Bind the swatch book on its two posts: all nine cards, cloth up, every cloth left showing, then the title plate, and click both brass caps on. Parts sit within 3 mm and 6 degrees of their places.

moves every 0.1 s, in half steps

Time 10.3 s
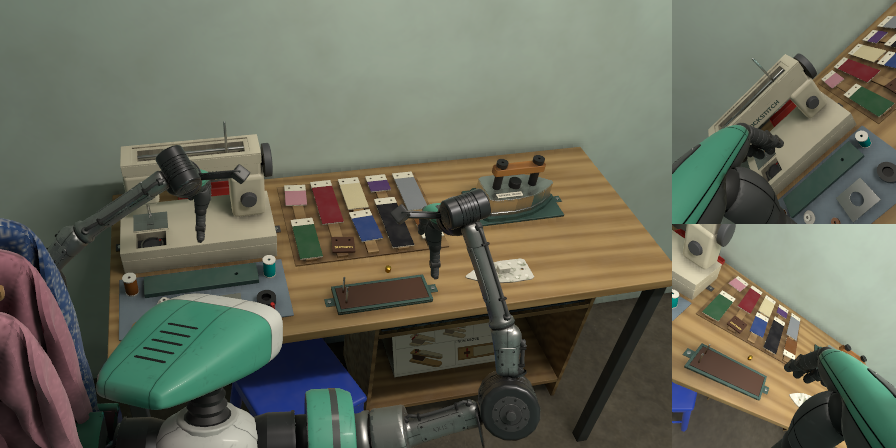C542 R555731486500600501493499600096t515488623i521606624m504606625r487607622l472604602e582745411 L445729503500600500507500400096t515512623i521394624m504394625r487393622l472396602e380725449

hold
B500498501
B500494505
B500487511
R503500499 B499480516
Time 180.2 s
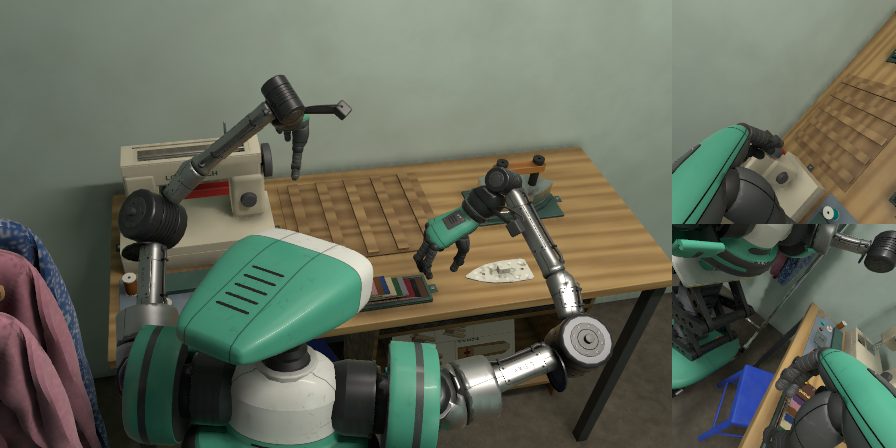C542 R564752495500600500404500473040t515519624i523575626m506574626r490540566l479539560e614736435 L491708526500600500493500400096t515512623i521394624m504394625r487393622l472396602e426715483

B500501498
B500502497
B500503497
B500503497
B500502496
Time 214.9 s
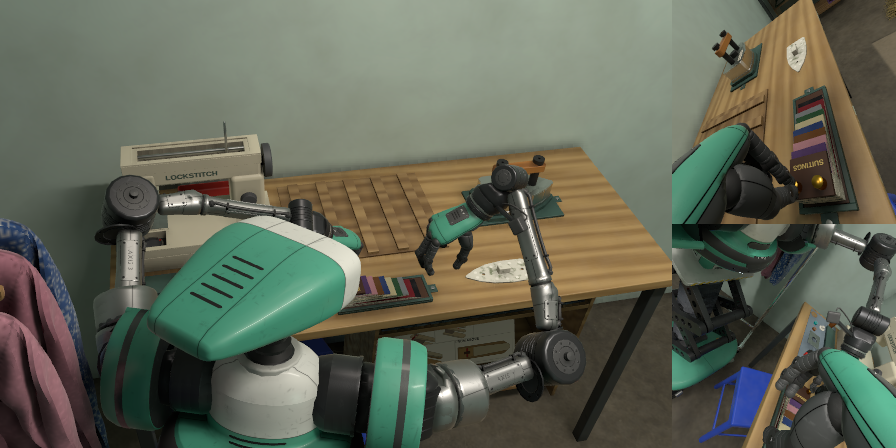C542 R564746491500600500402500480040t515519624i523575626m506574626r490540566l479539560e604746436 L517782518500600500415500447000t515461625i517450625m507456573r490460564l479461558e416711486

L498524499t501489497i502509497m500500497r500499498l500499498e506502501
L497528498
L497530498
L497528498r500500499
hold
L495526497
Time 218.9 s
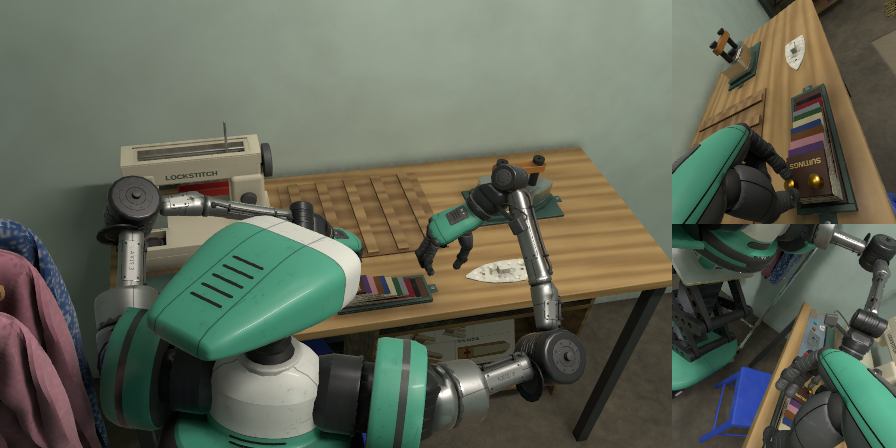C542 R564746491500600500402500480040t515519624i523575626m506574626r490540566l479539560e604746436 L517784518500600500415500447002t515466625i516440626m507456570r490459562l479460556e417711487

hold
hold
hold
hold
L499502497
L498504499t500496499i500503499m500500499r500500499
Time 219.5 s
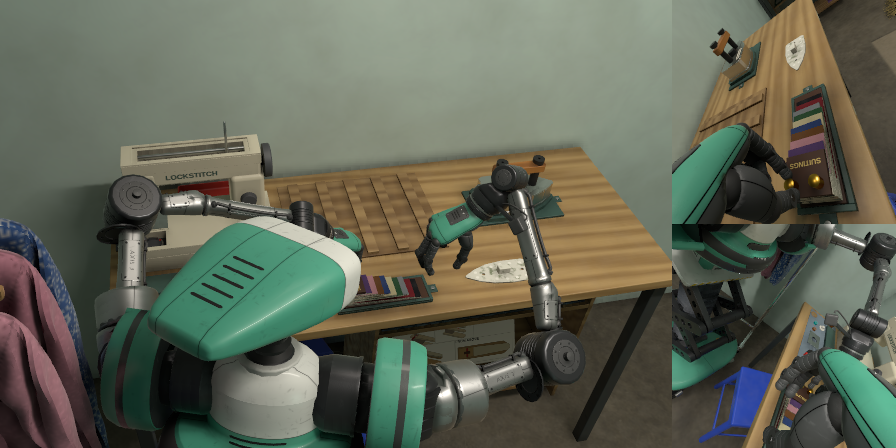C542 R564746491500600500402500480040t515519624i523575626m506574626r490540566l479539560e604746436 L517784518500600500415500447002t515466625i516440626m507456570r490459562l479460556e417711486

L500504500t500499500i500501500m500500499
L500502500t500501500i500499500m500500501r500500501
Lt500501500i500499500m500500501r500500501
Lt500502500i500498500
Lt500503500i500497500
Lt500506500i499494500l500500501
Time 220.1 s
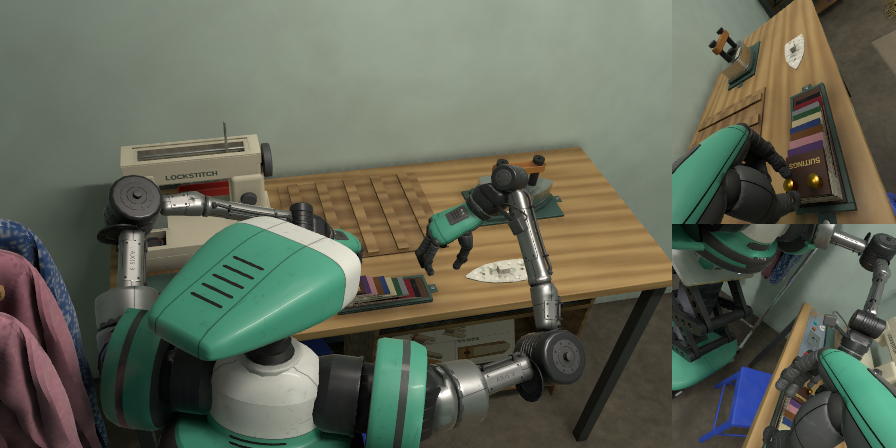C542 R564746491500600500402500480040t515519624i523575626m506574626r490540566l479539560e604746436 L517785518500600500415500447007t515469625i516437626m507456570r491459563l479460556e417711487

Lt500505499m500500502r500500502l500500502
Lt500503499i499497499
Lt500500499i500500499m500500502r500500502
Lt500501500i500499500m500500502l500501501
Lt500504500i500496500r500500501
Ll500501501
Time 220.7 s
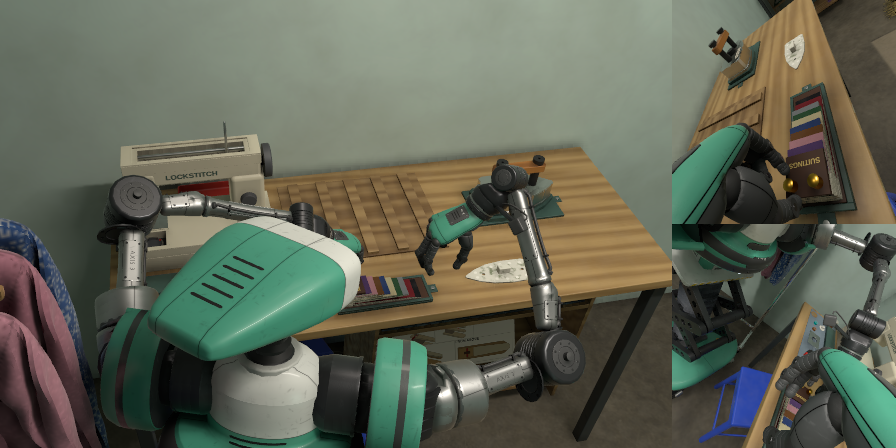C542 R564746491500600500402500480040t515519624i523575626m506574626r490540566l479539560e604746436 L517785518500600500415500447014t515474624i515433625m507456574r491460565l479461559e417711487

hold
hold
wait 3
L500492500t500503500i500496500
L500480500t500509500i500491500
L497462498
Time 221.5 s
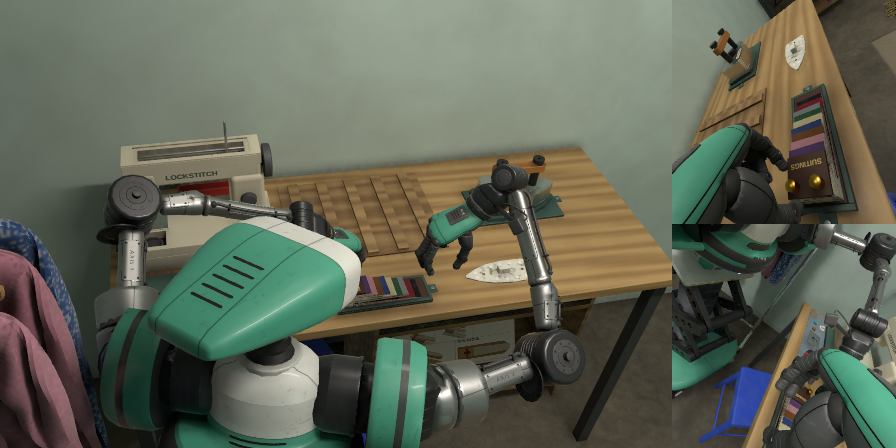C542 R564746491500600500402500480040t515519624i523575626m506574626r490540566l479539560e604746436 L517783518500600500415500447024t515480624i515426625m507456574r491460566l479461559e417710486

L494446494i500495500
L487430490e479474485
L481420488e475468480
L478420486e470472479
L477430484e474478481
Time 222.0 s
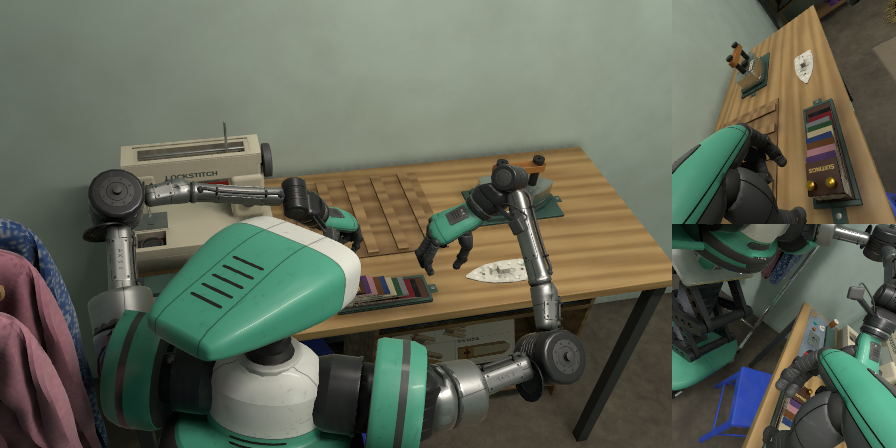C542 R564746491500600500402500480040t515519624i523575626m506574626r490540566l479539560e604746436 L513765516500600500415500447032t515485624i515421625m507456574r491460566l479461559e411704482

L481446488
L488466493
L495484497
hold
hold
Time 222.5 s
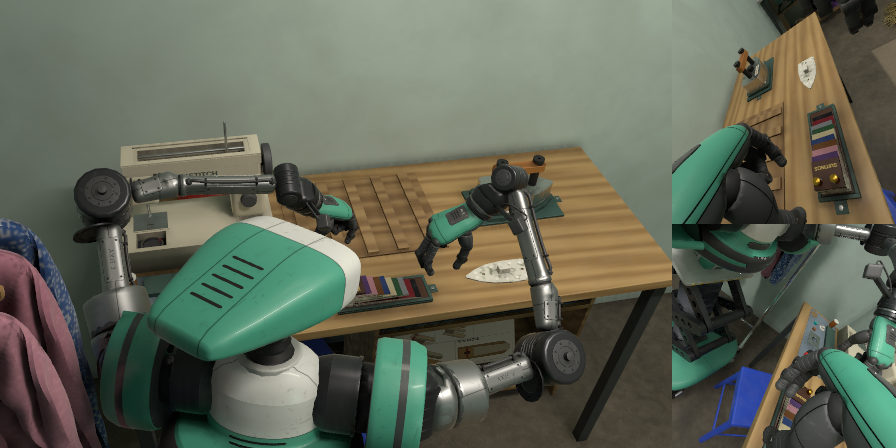C542 R564746491500600500402500480040t515519624i523575626m506574626r490540566l479539560e604746436 L511757514500600500415500447032t515485624i515421625m507456574r491460566l479461559e408702480

hold
hold
hold
hold
hold
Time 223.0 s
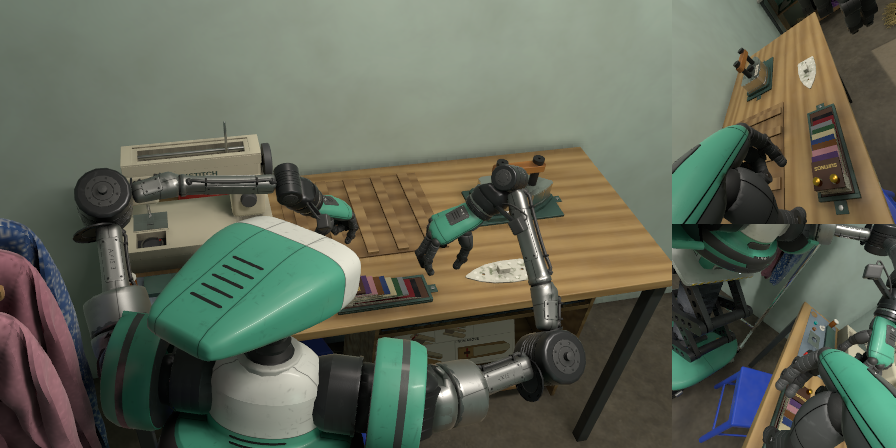C542 R564746491500600500402500480040t515519624i523575626m506574626r490540566l479539560e604746436 L511757514500600500415500447032t515485624i515421625m507456574r491460566l479461559e408702480

hold
hold
hold
hold
hold
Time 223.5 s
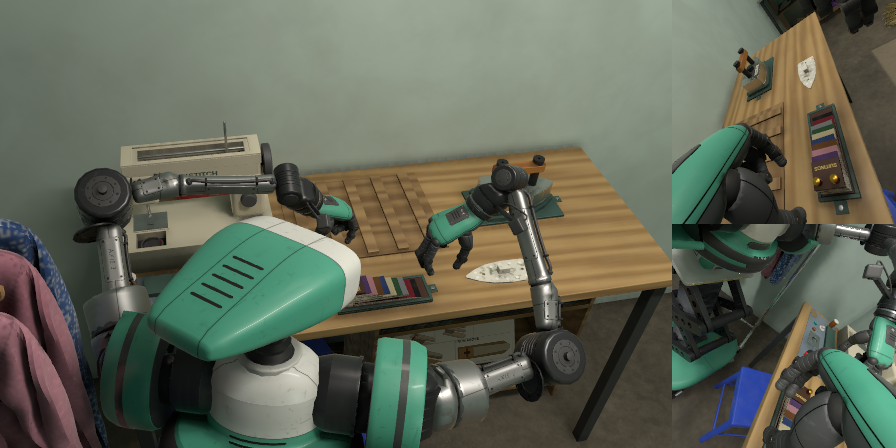C542 R564746491500600500402500480040t515519624i523575626m506574626r490540566l479539560e604746436 L511757514500600500415500447032t515485624i515421625m507456574r491460566l479461559e408702480

done
